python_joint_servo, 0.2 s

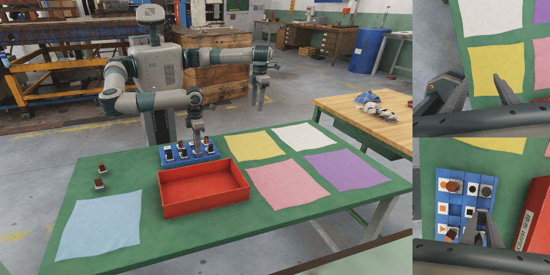R joints 84 19 -84 86 -96 93 -9, 650 -50 61, 0 0 -100, 97 -24 0, 20. L joints 95 48 -81 95 94 -101 -56, 632 312 187, 0 0 -100, 97 -24 0, 63. Torso joints 630. Base. Camera 1463 -445 653, -76 41 -51, 49 87 -3
right.servo_j([1.467, 0.330, -1.471, 1.508, -1.676, 1.629, -0.161])
right.gripper.move(0.020)
left.servo_j([1.658, 0.832, -1.422, 1.655, 1.647, -1.771, -0.982])
left.gripper.move(0.063)
torso.move(0.630)
base.move(0.000, 0.000, 0.000)

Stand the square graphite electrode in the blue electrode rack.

right.servo_j([1.458, 0.331, -1.476, 1.507, -1.684, 1.620, -0.163])
right.gripper.move(0.000)
left.servo_j([1.657, 0.831, -1.422, 1.653, 1.647, -1.771, -0.983])
